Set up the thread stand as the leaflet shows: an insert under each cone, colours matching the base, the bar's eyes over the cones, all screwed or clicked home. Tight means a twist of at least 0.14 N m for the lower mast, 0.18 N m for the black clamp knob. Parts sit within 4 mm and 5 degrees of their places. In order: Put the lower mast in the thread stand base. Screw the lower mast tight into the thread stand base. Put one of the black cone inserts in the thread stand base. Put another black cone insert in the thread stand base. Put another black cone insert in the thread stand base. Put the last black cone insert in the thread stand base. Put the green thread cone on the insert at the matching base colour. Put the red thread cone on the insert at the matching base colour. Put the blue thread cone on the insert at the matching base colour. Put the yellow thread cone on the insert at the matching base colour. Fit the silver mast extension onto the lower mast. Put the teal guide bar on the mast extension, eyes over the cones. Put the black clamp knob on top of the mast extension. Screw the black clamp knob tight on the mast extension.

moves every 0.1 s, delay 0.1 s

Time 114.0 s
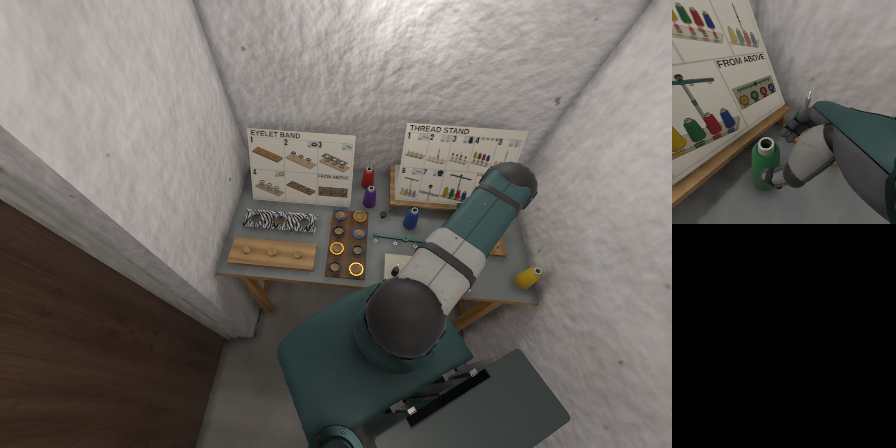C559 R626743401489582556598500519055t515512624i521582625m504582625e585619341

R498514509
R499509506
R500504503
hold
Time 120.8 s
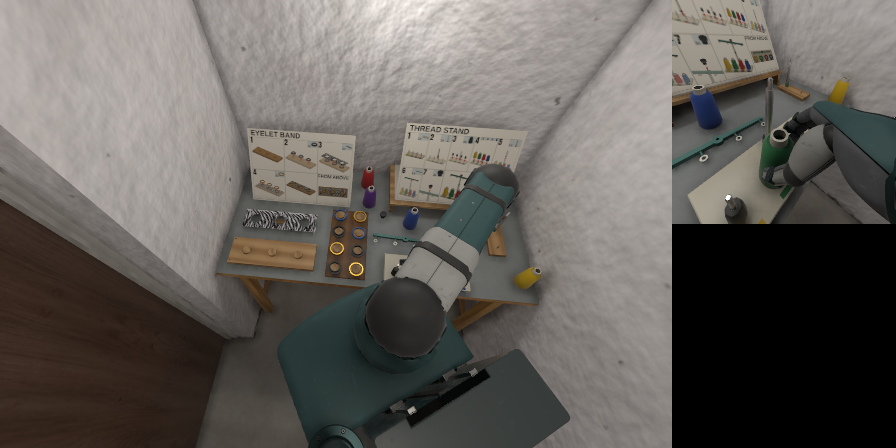C559 R575742352485583553596500527053t515513624i521581625m504581625e581621345

hold
R502492495500502500500
R503482489500503500500t500499500i500501500m500502500
R503471486500504500500
R501465489i500501500
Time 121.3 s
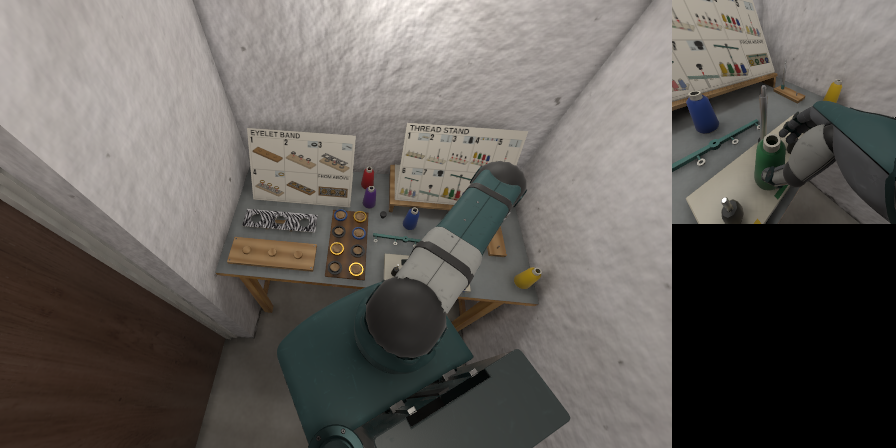C559 R576735348487583554597500523054t515512624i521581625m504582625e583615343

R491468508499496500500i500501500
R480476529498488501500
R471485540498484501500
R467493542498483500500
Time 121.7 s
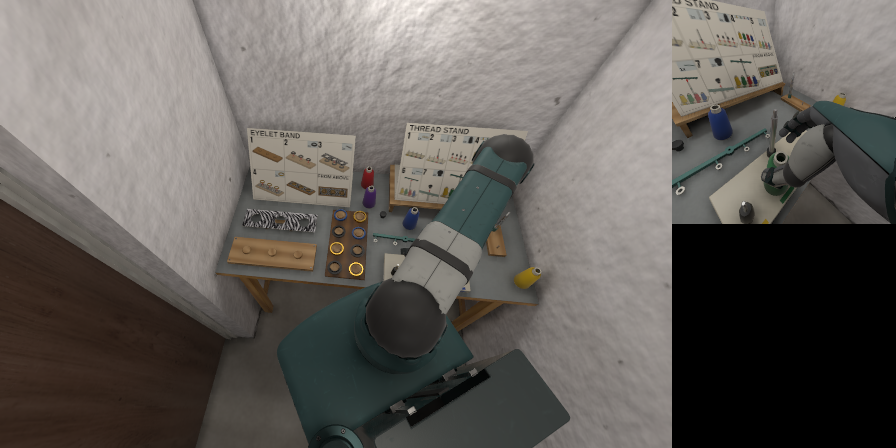C559 R569724357480584550593501536055t515512624i521582625m504582625e574601349

R467497542498483500500
R467499542499484500500
R467501543500485499500
R469502544500486499500
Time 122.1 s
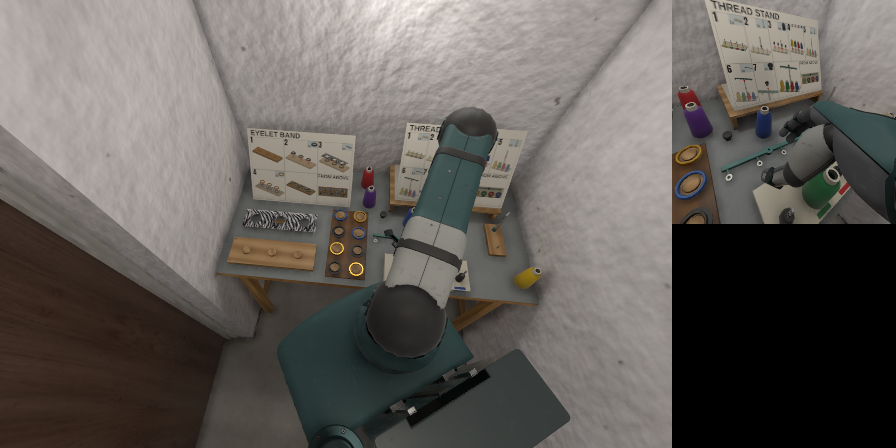C559 R555724375470586542582501557055t515512624i521582625m504582625e557595356

R472502546501488498500
R475502547503489498500
R478502548504490498500
R481502549504492498500
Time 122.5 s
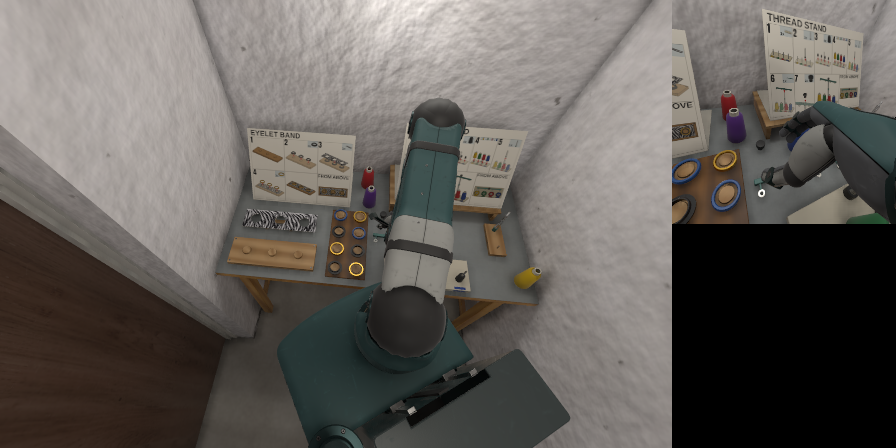C559 R545725392466586539572497569055t515512624i521582625m504582625e547595359

R485502549504493498500
R489503550504494498500
R493503551502496498500
R497503553500497499500
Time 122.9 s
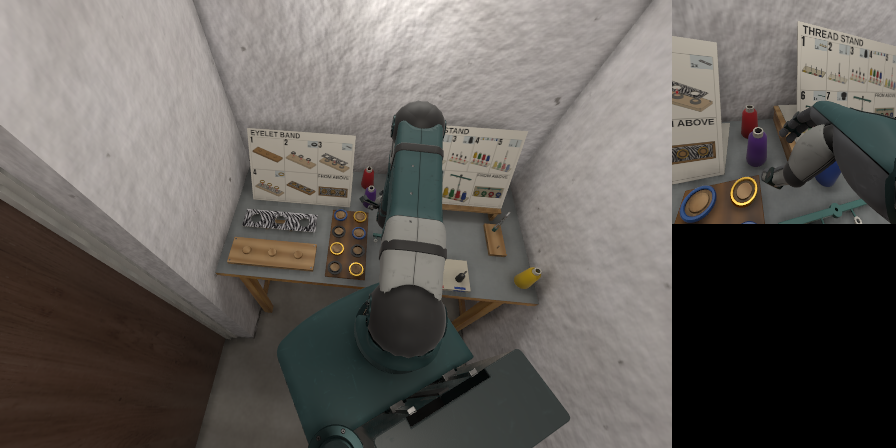C559 R538727417465585540564491576055t515512624i521582625m504582625e539599361

R500503553498498499500
R504503552496498499500
R508504550494499499500
R511504547494500500500
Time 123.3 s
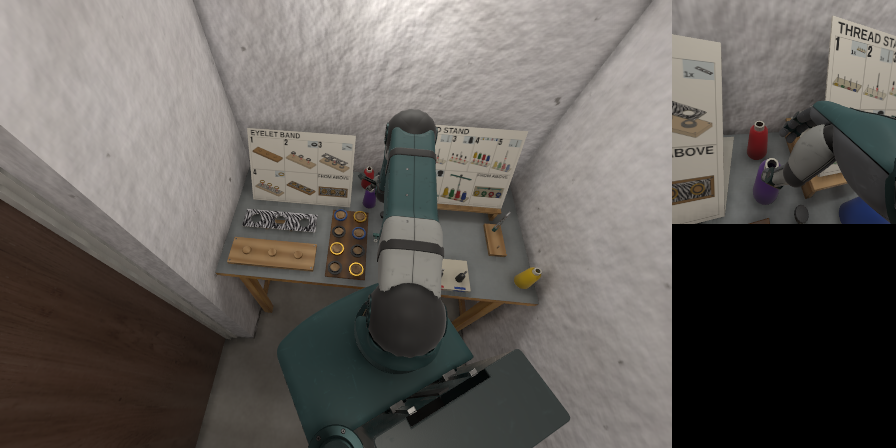C559 R538728440464587533562495578055t515512624i521582625m504582625e538605362

R512505540495500500500
R511505532496500500500
R509505523
R507505516
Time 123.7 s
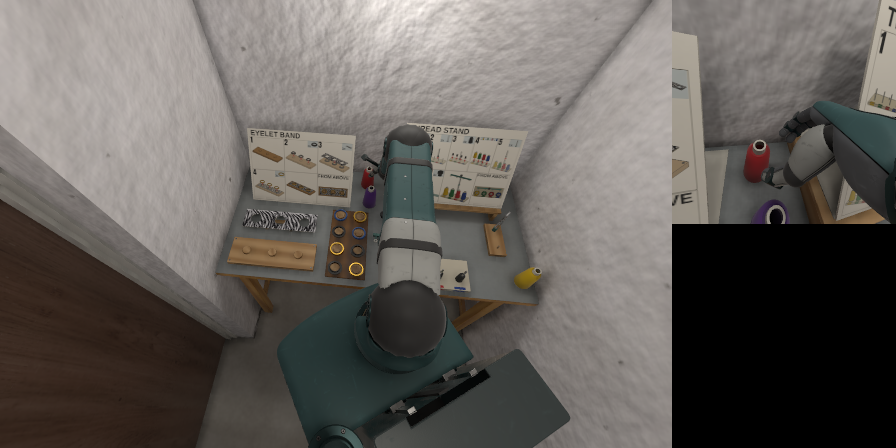C559 R542731454464589528562500579055t515512624i521582625m504582625e539615363

R505504508
R503502502500500500500
hold
R500500499
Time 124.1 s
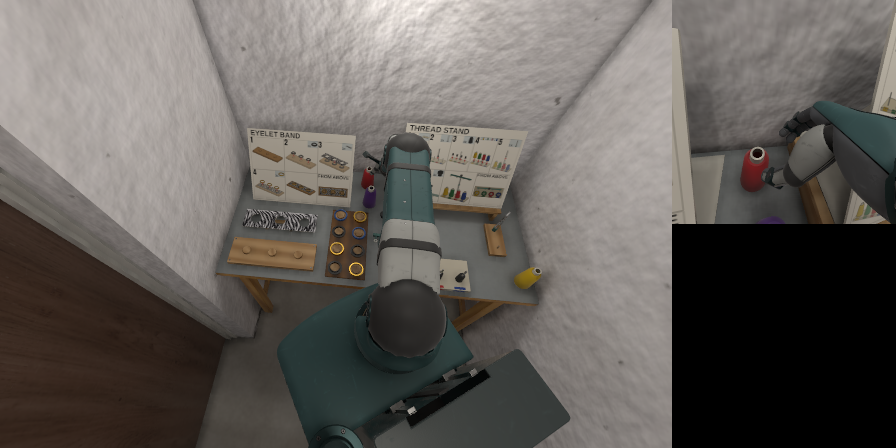C559 R543732457465589528562500578055t515512624i521582625m504582625e539618362

R499501500
R497507502
R495514503500499500500
R492520505
R491524507500498500500
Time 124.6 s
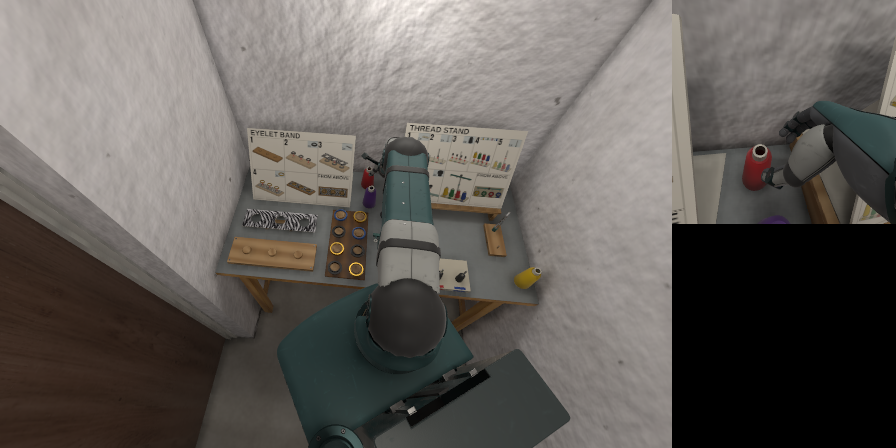C559 R541736457464589527561500579055t515512624i521582625m504582625e538625362

R491523507
R492520506501499500500
R494515504501499500500
R496510502
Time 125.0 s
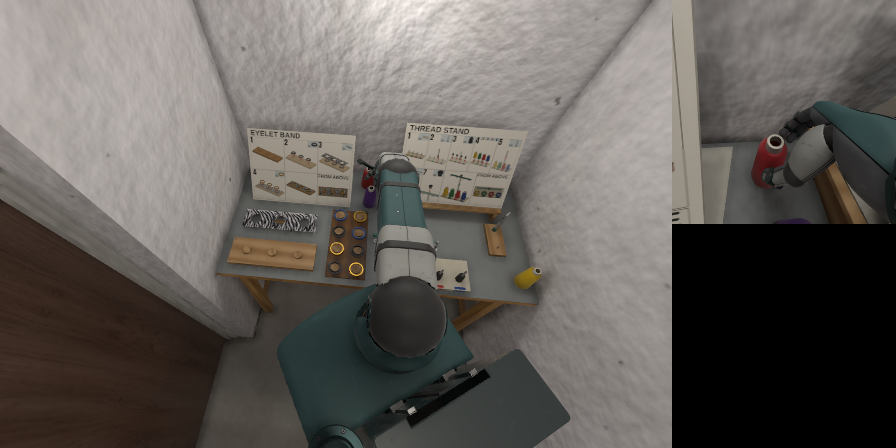C559 R537745460464589527560500580055t515512624i521582625m504582625e536639359

R498505501
hold
hold
Rt500505500i500495500m500495500
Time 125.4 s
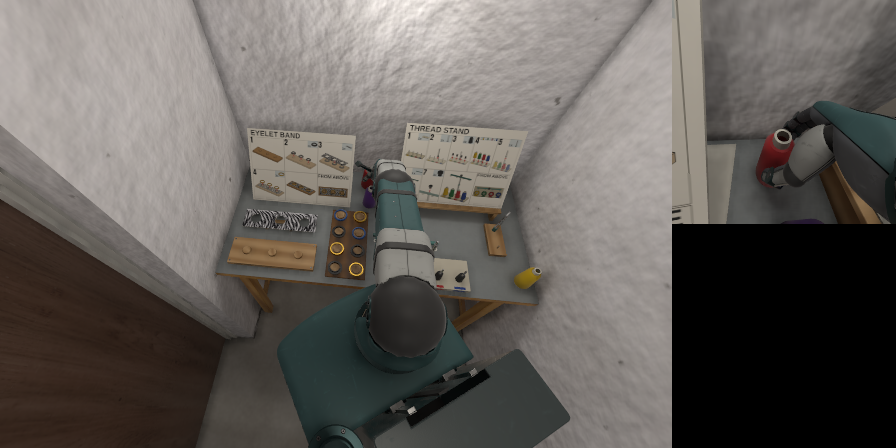C559 R536747461463589527559500581055t515512624i521582625m504582625e535641358

hold
Rt500505500i500495500m500495500
Rt500504500i500495500m500495500
Rt500504500i500495500m500495500
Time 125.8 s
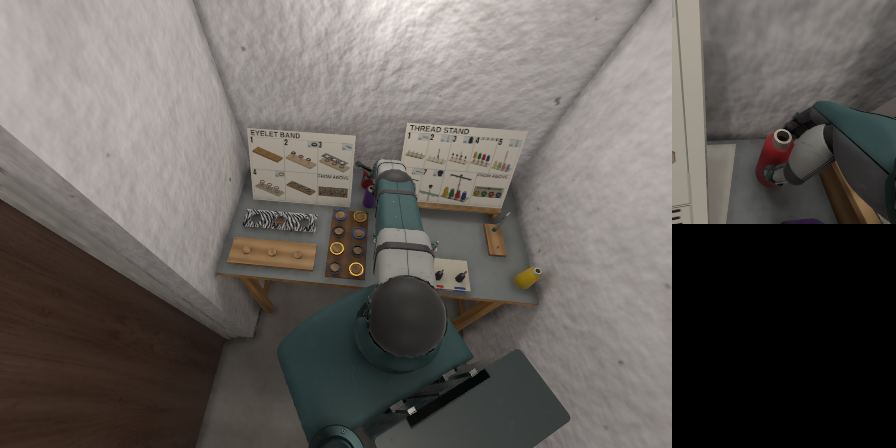C559 R536747461463589527559500581045t515517624i521576625m504577625e535641358

Rt500504500i500495500m500495500
Rt500499500i500501500m500495500
Rt500503500i500498500m500499500
Rt501510498i500494499m500499499
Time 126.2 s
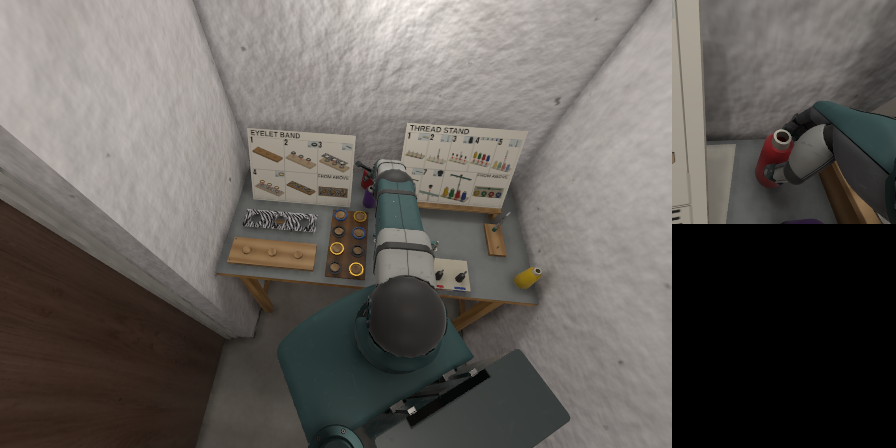C559 R536747461463589527559500581042t515516625i521575626m504573626e535641358

Rt501517497i500490498m500497499
Rt501517497i500490498m500496499
Rt501516497i499489498m500494499
hold
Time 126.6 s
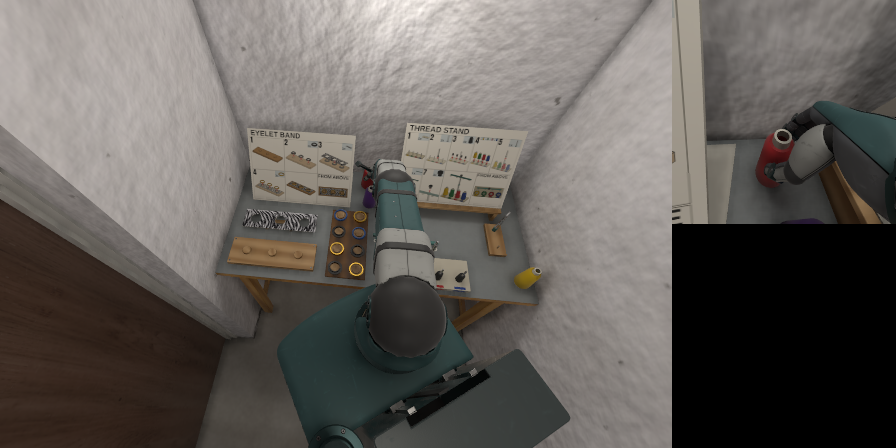C559 R536747461463589527559500581039t515519624i521574625m504573625e535641358

hold
R500488500i500489498
R500475499
R502462496502500500500
R504455489503501499500
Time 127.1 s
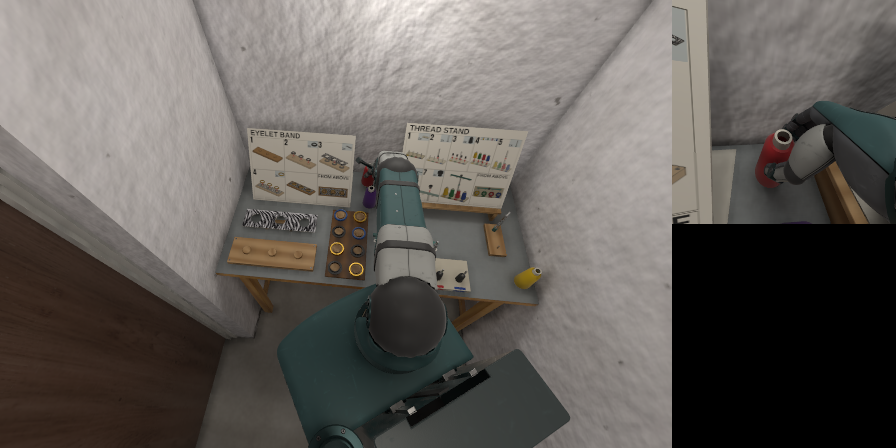C559 R537738460464589528560499580039t515519624i521573625m504573625e536627361

R507452480504501499500
R510454472506502499500
R512460465507503499500
R514466460507503499500
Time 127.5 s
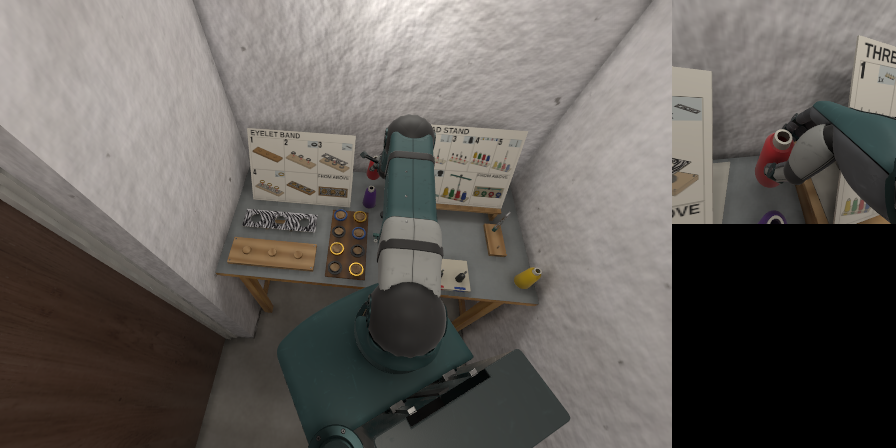C559 R542718449466586538562490578039t515519624i521573625m504573625e539601362

R516470457506503498500
R517475455505504498500
R519479453503505499500
R519481453502505500500
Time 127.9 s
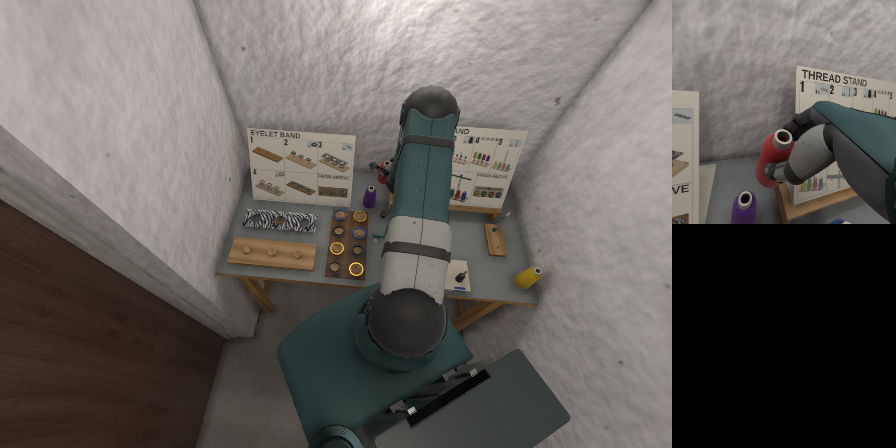C559 R549708432470584546565483574039t515519624i521573625m504573625e542588359

R520483453500506500500
R522486453499506500500
R523487452498507500500
R524488452498508500500
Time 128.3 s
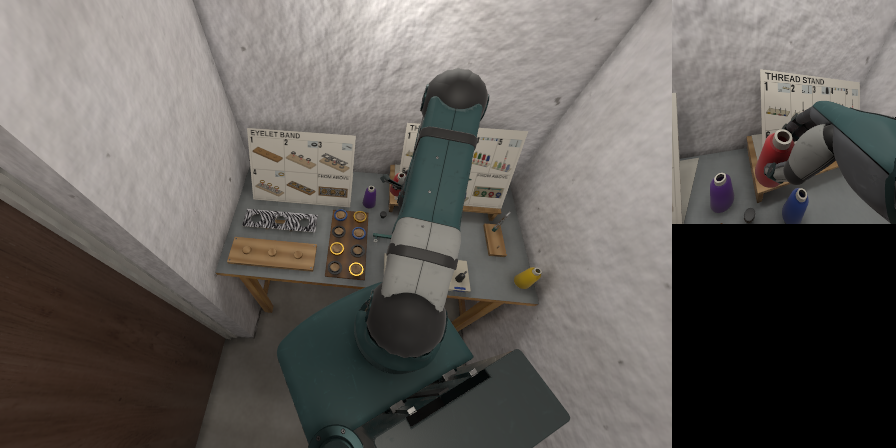C559 R560700409475584549573483566039t515519624i521573625m504573625e550575351

R525489452498508500500
R525490452498509500500
R526491453497510501500
R528493453496511501500
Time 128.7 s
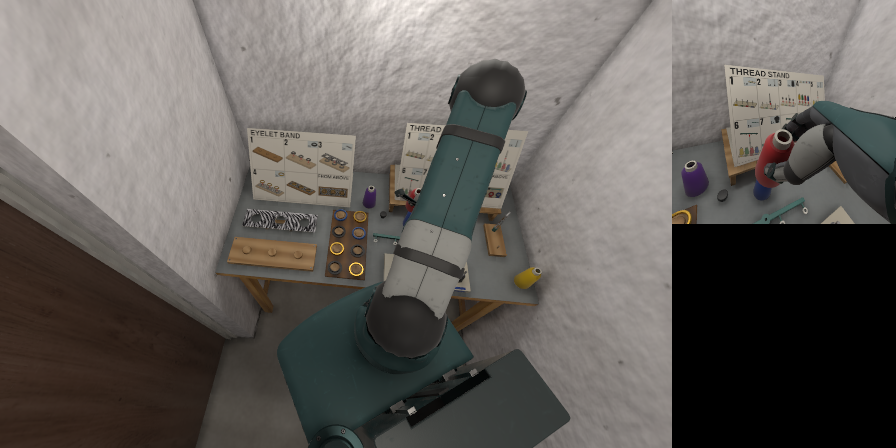C559 R569696391481585549580485558039t515519624i521573625m504573625e556570346

R529495453496512501500
R530497453496512502500
R531502454495513502500
R531508455495513503500
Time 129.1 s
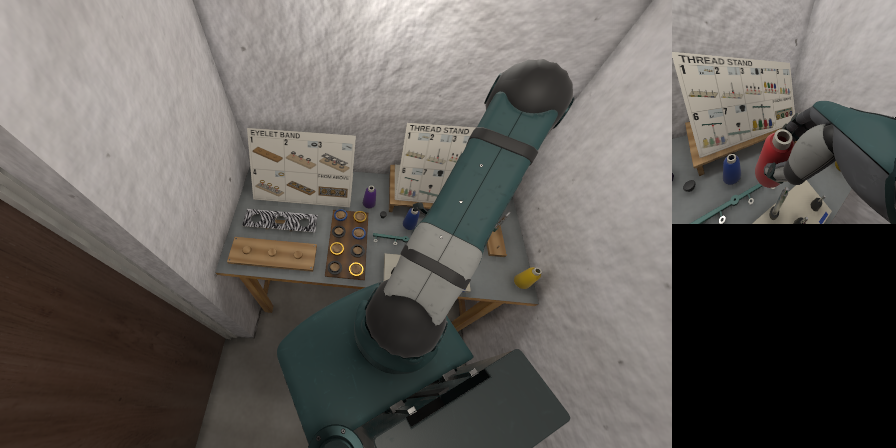C559 R583694369488588547590490542039t515519624i521573625m504573625e569564335

R528519458495513504500
R525529462495512504500
R519536471495509503500
R513540480496506502500
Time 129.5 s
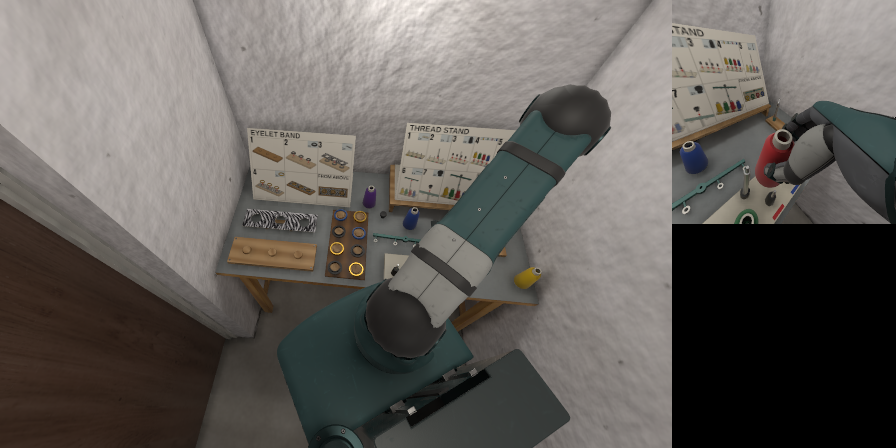C559 R593705354490590542596498527039t515519624i521573625m504573625e582573331

R508536488498503501500
R504530494498502501500
R502521497
R501513498
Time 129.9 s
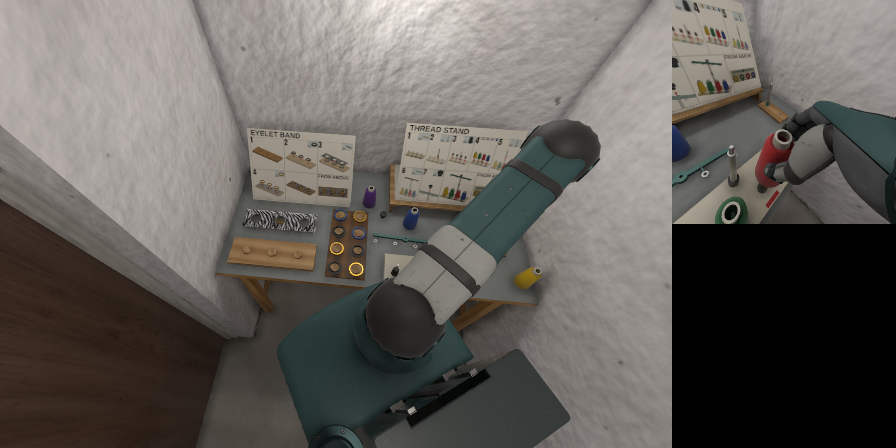C559 R595719351490591540597500524039t515519624i521573625m504573625e588586333

R500506498
R500502499
R500500500
hold
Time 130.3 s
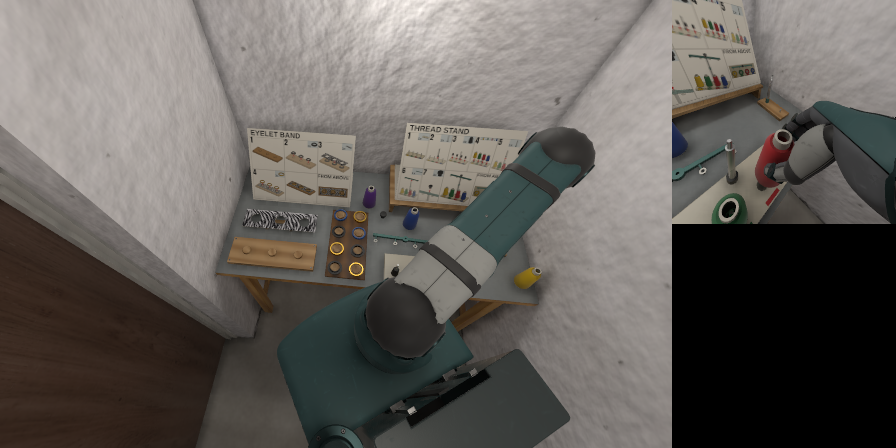C559 R595721350490591540597500524039t515519624i521573625m504573625e588588333

R500500500
R500503500501501500500
R500507500503502500500
R500508500
R500509501
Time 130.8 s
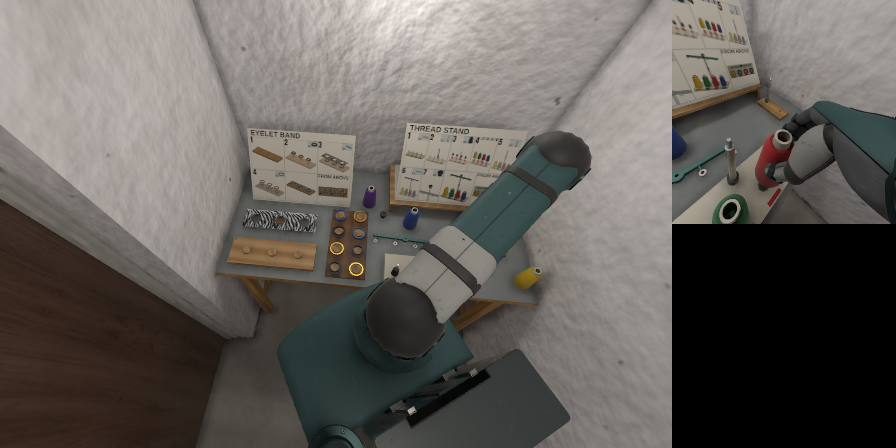C559 R595723350491590543598500522039t515519624i521573625m504573625e589592334

R500513500
R500517500
R500523500
R500528499
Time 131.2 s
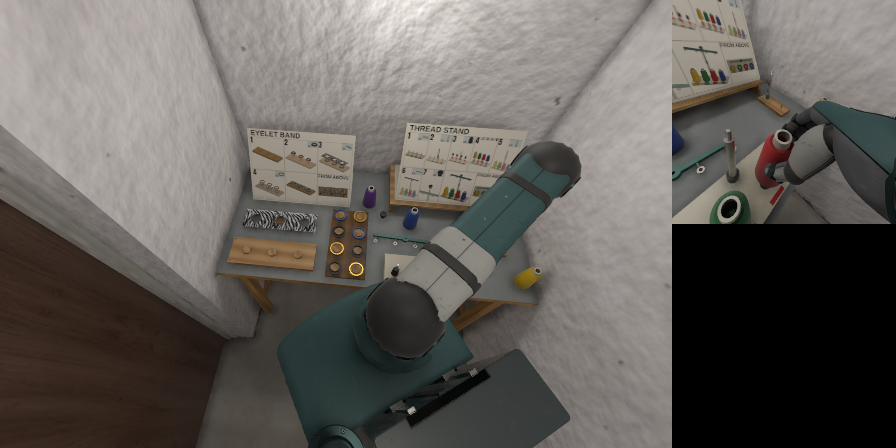C559 R595731351491590543598500522039t515519624i521573625m504573625e590600335

R500527499
R500522499
R500516500
R500511500
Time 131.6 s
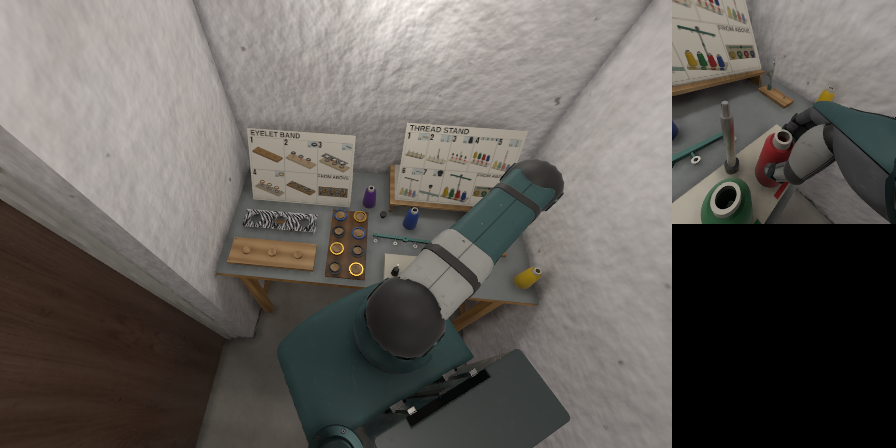C559 R595741351491590543598500522039t515519624i521573625m504573625e591610336

R500506499
Ri499489498m501494498
hold
hold
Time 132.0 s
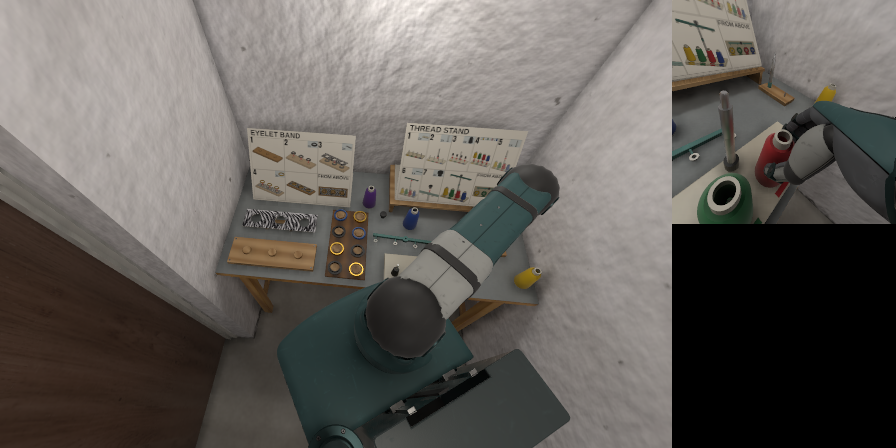C559 R595742351491590543598500522041t515518625i521574626m504573625e591612336

Rt501512498i499492499m500496499
Rt500504500i500497500m500499500
Rt500499500i500501500m500501500
Rt500497500i500503500m500503500
Rt500495500i500505500m500505500
Rt500494500i500507500m500507500
Rt500496500i500505500
Rt500499500i500502500
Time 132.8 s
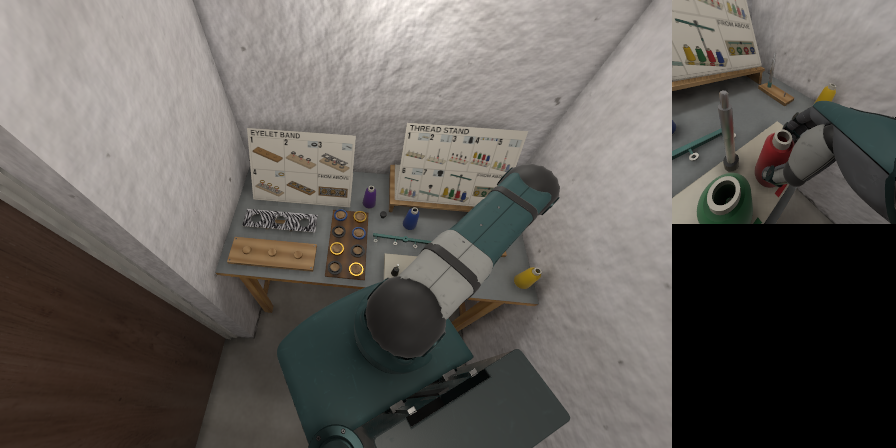C559 R595742351491590543598500522053t515512625i521581626m504580625e591612336

hold
hold
R501492496500501500500
R502481492500502500500t500499500i500501500m500501500
R502470487501503500500
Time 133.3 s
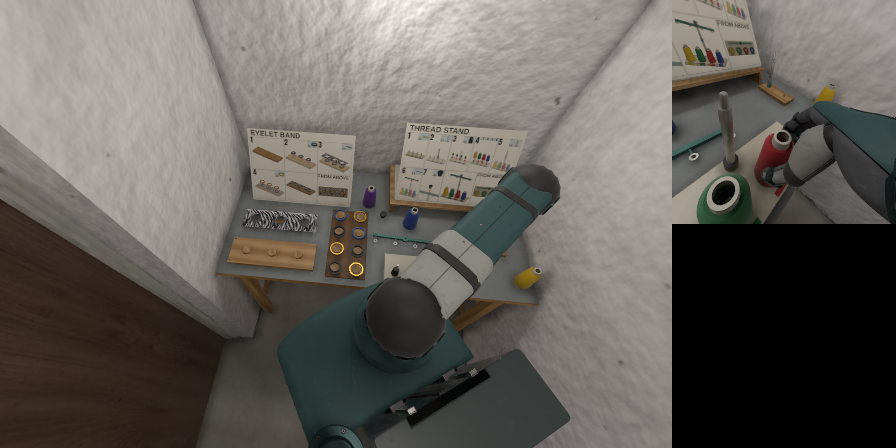C559 R595740349491590543598500521053t515513625i521581626m504581625e592608334

R499465486501503499500
R490466502503499498500
R481472521506493497500
R480482537506490497500
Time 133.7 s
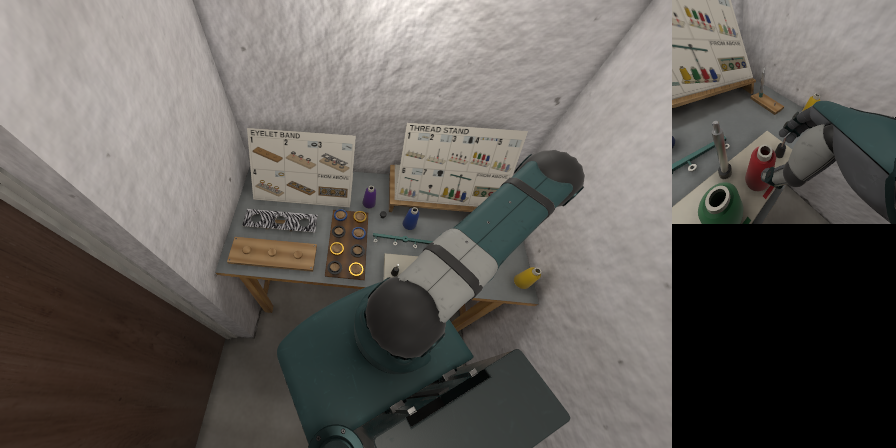C559 R593725348493589546598497520055t515512625i521582626m504582625e589597336

R484492546505490499500
R488499549503491502500
R490503550501492504500
R492506551500493504500
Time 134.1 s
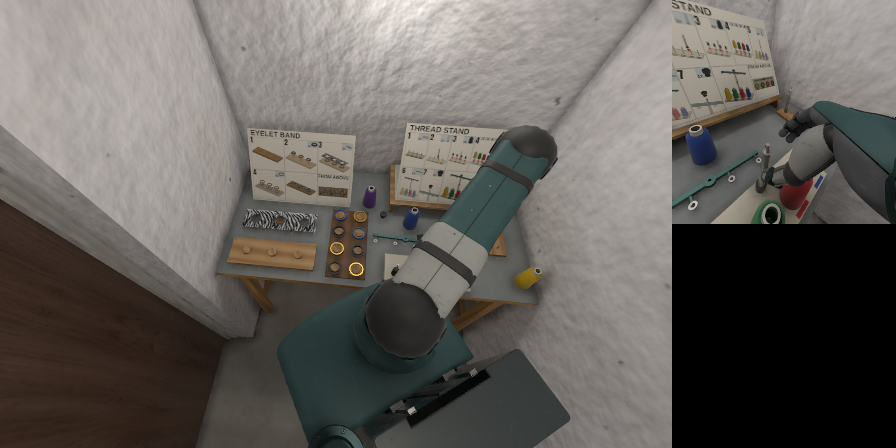C559 R586722367487586549594495533055t515512625i521582626m504582625e578594345

R493508550500494504500
R495511547501495503500
R497512543501496502500
R497512536501497501500
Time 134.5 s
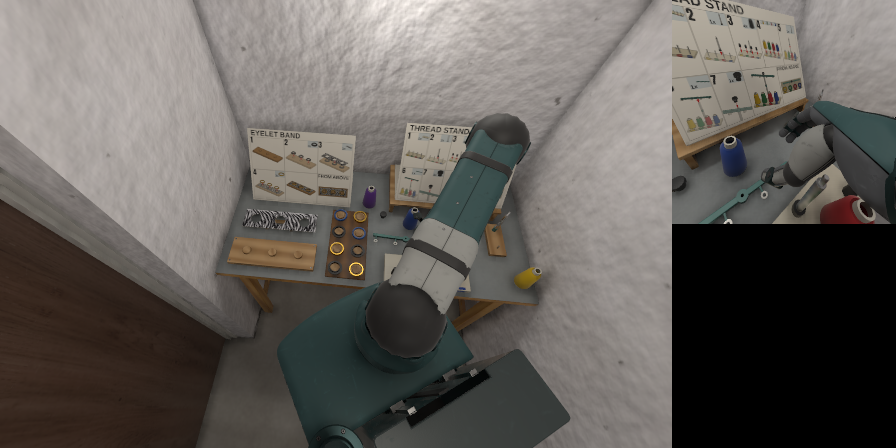C559 R584727388479585548591500541055t515512625i521582626m504582625e570596350

R498512529502498501500
R498511520501498500500
R498510512
R499505506501499500500
